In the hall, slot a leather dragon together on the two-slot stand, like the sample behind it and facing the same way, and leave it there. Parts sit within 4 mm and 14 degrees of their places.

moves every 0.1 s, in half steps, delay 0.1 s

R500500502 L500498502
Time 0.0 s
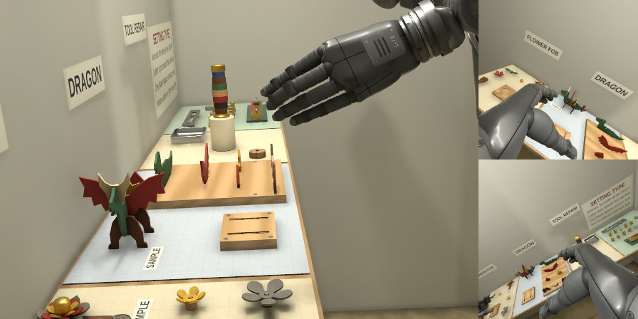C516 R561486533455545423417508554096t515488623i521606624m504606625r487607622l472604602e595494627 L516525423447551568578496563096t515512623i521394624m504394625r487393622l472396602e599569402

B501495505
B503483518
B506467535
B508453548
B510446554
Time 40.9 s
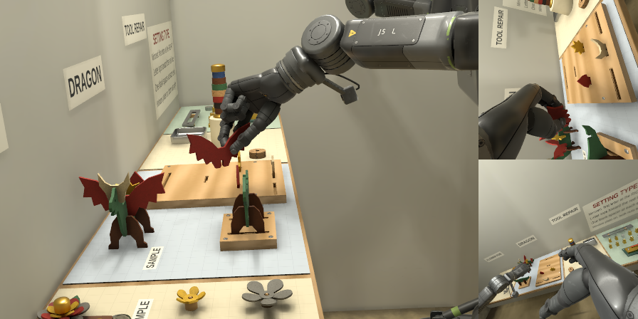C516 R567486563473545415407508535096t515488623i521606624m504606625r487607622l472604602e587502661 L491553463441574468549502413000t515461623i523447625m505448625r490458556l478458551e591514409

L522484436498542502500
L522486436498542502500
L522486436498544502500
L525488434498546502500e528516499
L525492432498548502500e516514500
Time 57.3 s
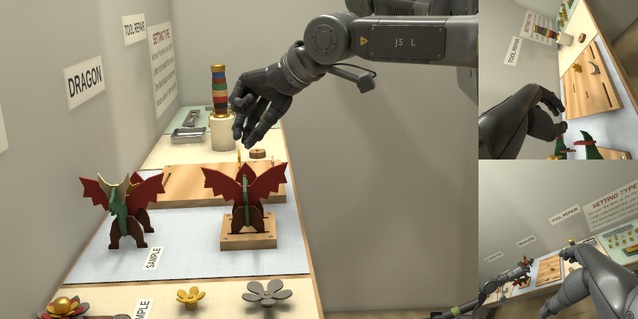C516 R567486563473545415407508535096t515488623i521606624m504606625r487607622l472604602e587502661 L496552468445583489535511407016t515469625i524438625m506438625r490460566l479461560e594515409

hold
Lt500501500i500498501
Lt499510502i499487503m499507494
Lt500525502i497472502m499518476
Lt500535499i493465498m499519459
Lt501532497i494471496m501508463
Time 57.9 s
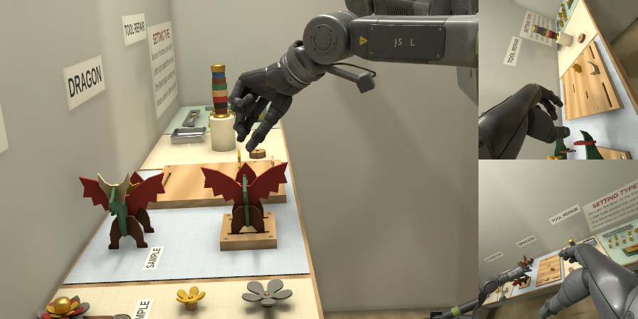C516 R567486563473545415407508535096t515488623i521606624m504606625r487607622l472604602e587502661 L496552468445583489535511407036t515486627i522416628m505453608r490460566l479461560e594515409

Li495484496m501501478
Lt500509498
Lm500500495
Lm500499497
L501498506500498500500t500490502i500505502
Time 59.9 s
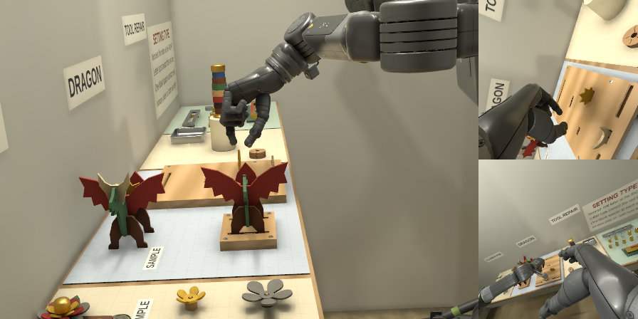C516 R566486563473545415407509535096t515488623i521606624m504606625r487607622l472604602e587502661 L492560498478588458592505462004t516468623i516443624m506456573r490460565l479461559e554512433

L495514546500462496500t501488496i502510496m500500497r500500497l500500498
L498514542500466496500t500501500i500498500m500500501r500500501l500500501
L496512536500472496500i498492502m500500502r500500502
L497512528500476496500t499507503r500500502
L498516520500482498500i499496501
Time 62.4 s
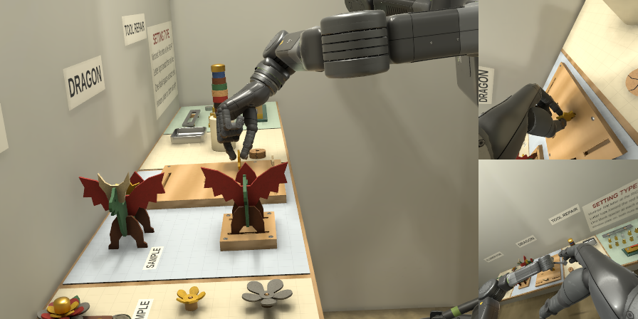C516 R566486563473545415407509535096t515488623i521606624m504606625r487607622l472604602e587502661 L491570511499589454600500498000t515462625i516443626m506456574r490460566l478460560e538516457

Lt500495498i501506498m500500499l500500499
Lt501490496i502510496m500500497r500500498l500500498
Lt502485494i503514494r500500497l501500497
L502488498m500500497r500500497
L502478498m500500497r500500497l501499498
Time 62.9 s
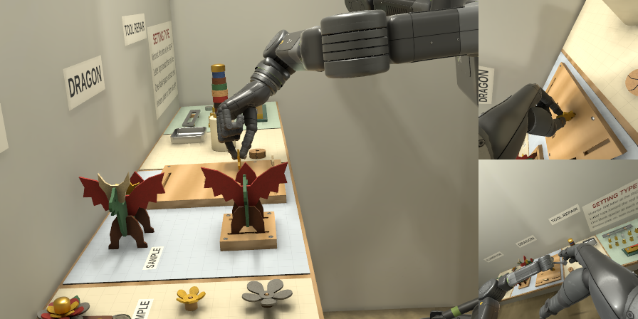C516 R566486563473545415407509535096t515488623i521606624m504606625r487607622l472604602e587502661 L491569511499589454600500498000t516460624i518446626m506456572r490460564l479460557e538516456

L503470494500504502500m500500497r500500497l501500498e505480486
L504468484502510502500m500500497r500500497l500500498
L506464464502524502500
L505462444502538500500m500500497r500499497l500500498
L508458420502552502500
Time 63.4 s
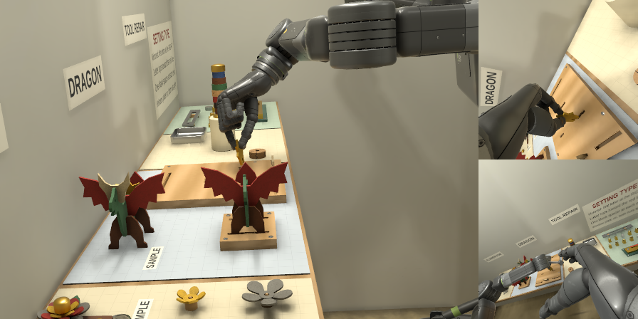C516 R566486564473545415407509535096t515488623i521606624m504606625r487607622l472604602e587502661 L492563508495589455599501490000t515459624i518446626m506456567r490460560l479460555e541512451

L511454407504560502500t502487495m500500497r500499498l500499498
L512454399504564502500
L512456397504566502500m500499498r499499499l500499498
L510460398504564502500
L509464404504562502500
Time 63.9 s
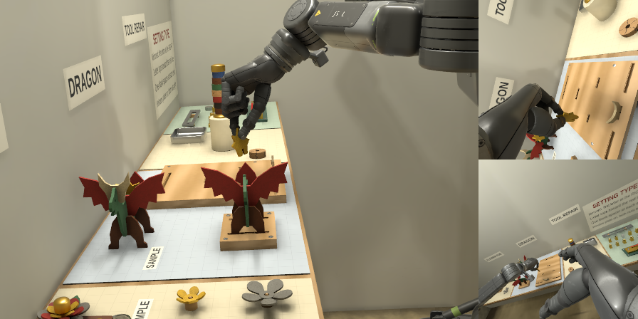C516 R567486563473545415407508535096t515488623i521606624m504606625r487607622l472604602e587502661 L493552482470590468578503437000t515459624i518446626m506455563r490459557l478459552e574512416

L507468406504558504500t503487495i501514494r500499499l500499500
L505472408504558504500
L505476408502558502500
L507480408502558502500
L507488412502556502500
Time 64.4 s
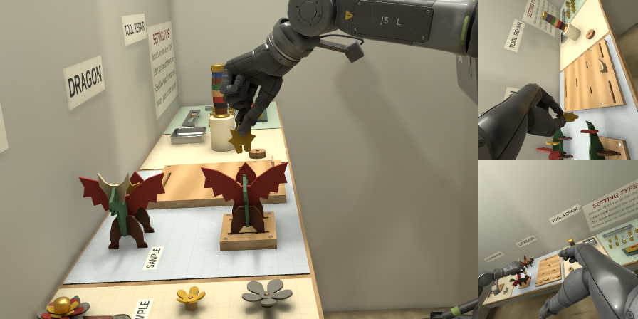C516 R567486563473545415407508535096t515488623i521606624m504606625r487607622l472604602e587502661 L494545459457590490537507407000t516459624i518446625m506455563r490458556l478458551e592514409

L505498424504550502500
L504512442502540502500
L504526464502528502500
L502532482500518502500
L501528494
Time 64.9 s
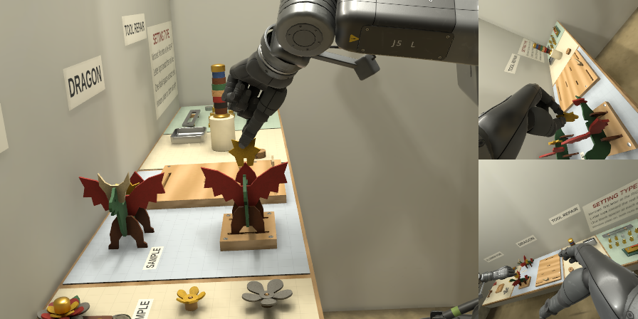C516 R567486563473545415407508535096t515488623i521606624m504606625r487607622l472604602e587502661 L495548443454589508503510401000t516459624i518446625m506455563r490458556l478458551e590514410

L502518500
L502508502
hold
hold
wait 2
L500498504t504487495r500499499
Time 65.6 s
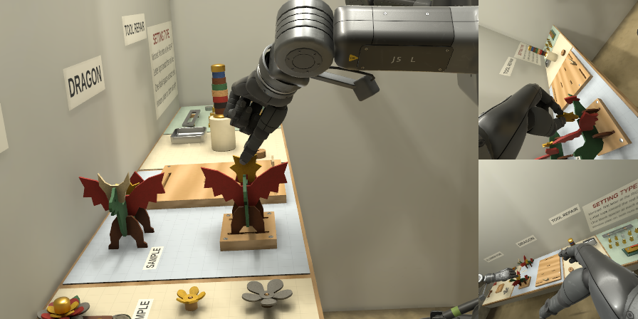C516 R567486563473545415407508535096t515488623i521606624m504606625r487607622l472604602e587502661 L495551443454589508501510400000t516459624i518446625m506455563r490458556l478458551e590514410

hold
hold
L502496502
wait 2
L502498500502498500500
L502502500506492501500
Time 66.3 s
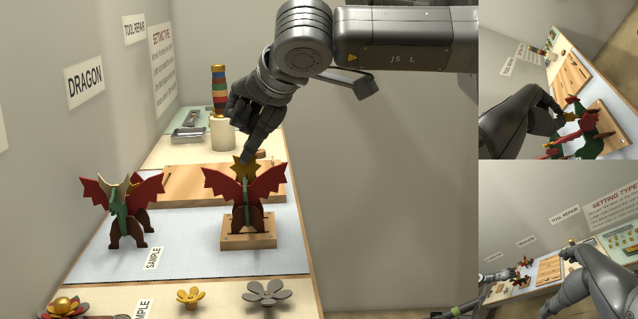C516 R567486563473545415407508535096t515488623i521606624m504606625r487607622l472604602e587502661 L495551443454588509501510401000t516460624i518446625m506455563r490457556l478458551e590514410

L502506498508488501500
L502508498
L502510500
L500510502
L500510502500500502500
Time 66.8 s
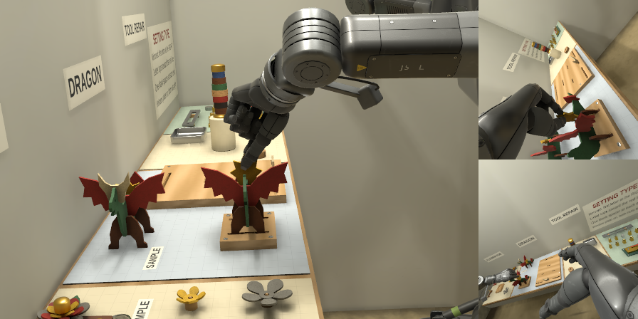C516 R567486563473545415407508535096t515488623i521606624m504606625r487607622l472604602e587502661 L495554442454588509507514401000t516460624i518446625m506455563r490457556l478458551e592514409

L500508502
L502506502
L502504502
L502504502
L500506502
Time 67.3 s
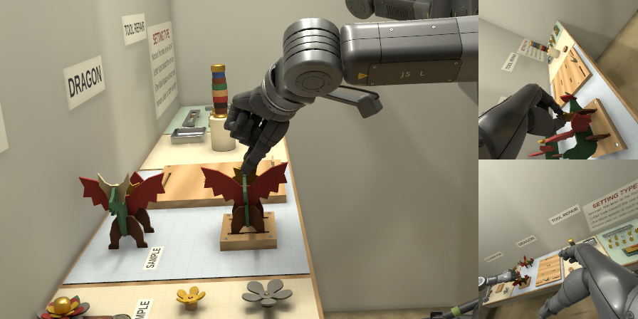C516 R567486563473545415407508535096t515488623i521606624m504606625r487607622l472604602e587502661 L495556442453588509507514401000t516460624i518446625m506455563r490457556l478458551e592514409

L500508502
L502508502
L502508502
hold
hold
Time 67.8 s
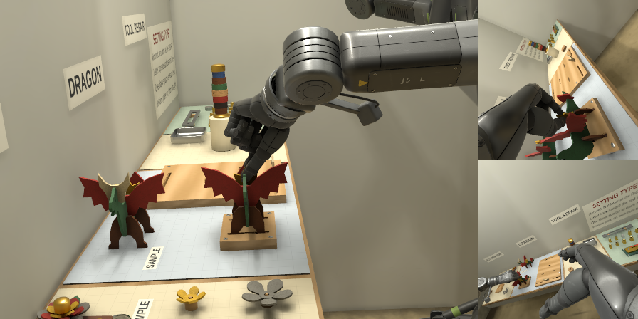C516 R567486563473545415407508535096t515488623i521606624m504606625r487607622l472604602e587502661 L495558443453588509506514401000t516460624i518446625m506455563r490457556l478458551e592515409

hold
hold
hold
Lt505487495
hold
hold
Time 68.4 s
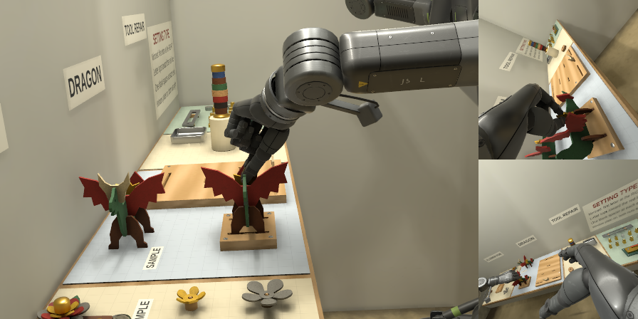C516 R567486563473545415407508535096t515488623i521606624m504606625r487607622l472604602e587502661 L495558443453588509507514401000t517460624i518446625m506455563r490457556l478458551e592515409

hold
hold
Lt502492498i500508497
Lt500499500i500501500
Lt500501500i500499500
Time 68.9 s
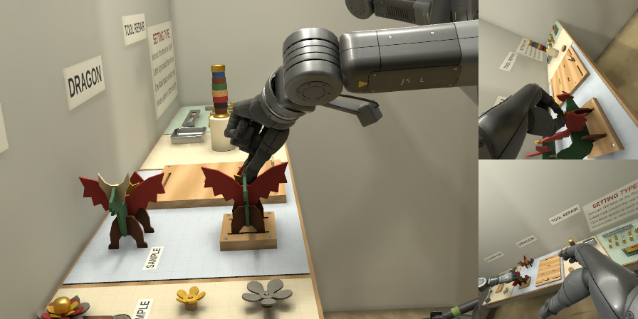C516 R567486563473545415407508535096t515488623i521606624m504606625r487607622l472604602e587502661 L495558443453588509506514401000t517460624i518446625m506455563r490457556l478458551e592515409

Lt501501500i501499500
Lt501502499i500498499
Lt501502500i500498500
L502494502t500503500i500497500
L502490502500498500500t499503500i499497500m500501503r500502502l500501502
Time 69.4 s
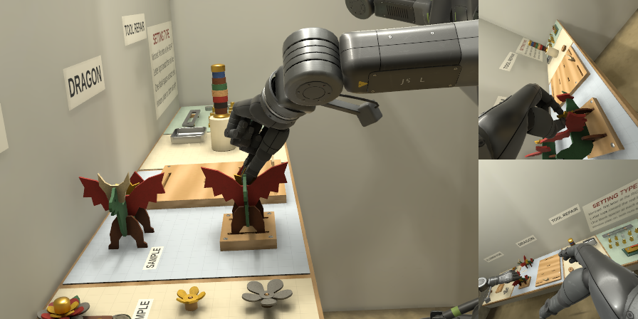C516 R567486563473545415407508535096t515488623i521606624m504606625r487607622l472604602e587502661 L495558443453588509506514401000t518463624i518443625m506455563r490457556l478458551e592515409

L502480502t498503500m500501507r500501504l500501503
L502470504500496500500i498499500m500502507r500503504l501502505
L502456516498484500500i499499500m500502504r500501506l501501503
L507450531494468499500m500501503r500500504
L513458556492456499500i499500500r500500504l500500502
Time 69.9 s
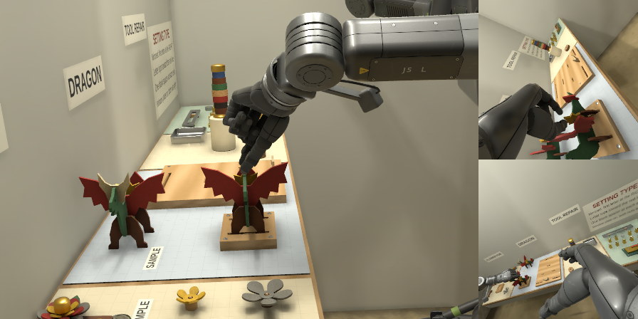C516 R567486563473545415407508535096t515488623i521606624m504606625r487607622l472604602e587502661 L495553444453588507512514402002t516466624i516440625m506458570r490460561l478460556e594514409

L517472576492450499500m500500502
L518490586494450499500m500499502r500500502
L518502584494450499500l500500501
L516512586494450499500r500500501
L515520588492448499500m500499501l501500501
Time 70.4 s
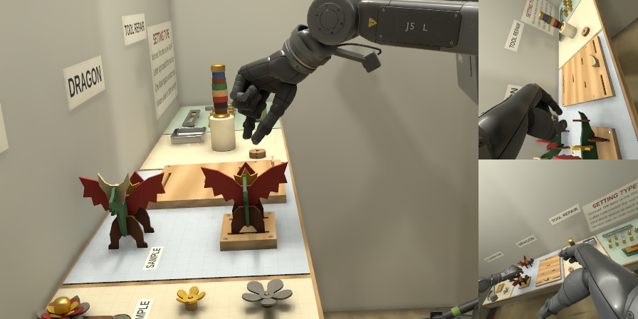C516 R567486563473545415407508535096t515488623i521606624m504606625r487607622l472604602e587502661 L499548462457588479554506416003t516466624i516440625m506457574r490459565l478460558e594514409

L513526588492446501500
L515532592492440501500e378506552
L515538596492436501500l500501501
L513542596492434501500
L513548592492436501500
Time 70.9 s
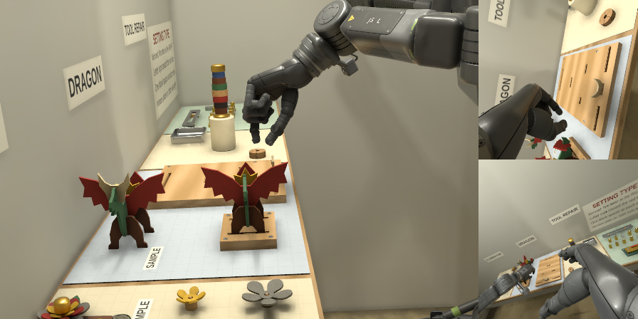C516 R567486563473545415407508535096t515488623i521606624m504606625r487607622l472604602e587502661 L503556482472586457585502448003t516466624i516440625m506456574r490460566l479460559e571515419

L512548580490442501500
L512546563490450499500
L510544543494462499500e445524587
L507542527496474500500e468514557
L505534513498486500500e483502530
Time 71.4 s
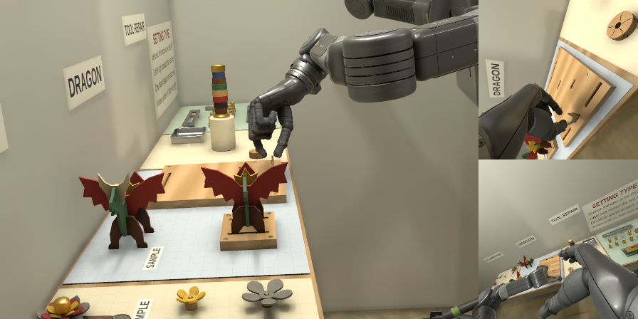C516 R566486563473545415407509535096t515488623i521606624m504606625r487607622l472604602e587502661 L507569501496582443600500494003t516466624i516440625m506456574r490460566l478461560e542523449

L502526504e493496513
L500512500
hold
hold
L502498498
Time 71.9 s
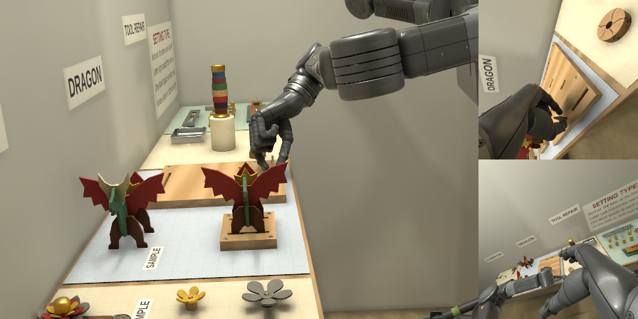C516 R566486563473545415407509535096t515488623i521606624m504606625r487607622l472604602e587502661 L507573502499582442600500497003t516466624i516440625m506456574r490460566l478461560e541523451

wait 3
L502498498
hold
L502498498
hold
hold
Lt499499500i500502500
Lt499496500i500505500
Li501505500
Lt500496500i501505500
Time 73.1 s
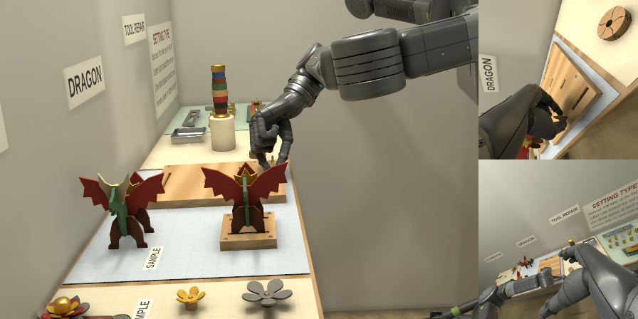C516 R566486563473545415407509535096t515488623i521606624m504606625r487607622l472604602e587502661 L507573501499582442600500497000t515464624i516443626m506456574r490460566l478461560e542523451

Lt500496500i501505500
Lt500496500i500505500
Lt501496499i501505498m500500499
L502496500t502491496i502510495m500500497r500500497l501499498
L502484500t502486494i503514494e498482498
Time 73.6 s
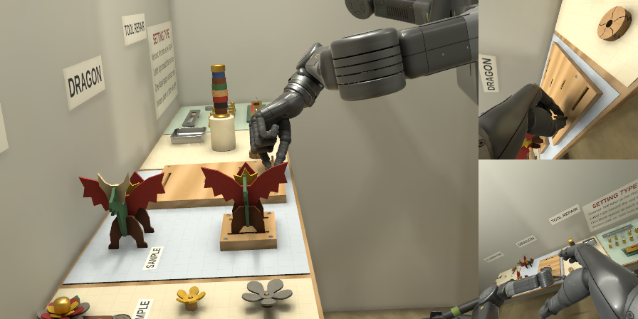C516 R566486563473545415407509535096t515488623i521606624m504606625r487607622l472604602e587502661 L507573501499582442600500497000t515461624i517447625m506456573r490460565l479461559e542523451

L502470498500502502500m500500497r500500497l501500497e498464496
L502456484500512502500m500500497r500500497l500500498e511458473
L501452466502524502500m500500497r500500497l500500498e532464445
L498446440502540500500m500500497r500500497l500500498
L496442415504552502500
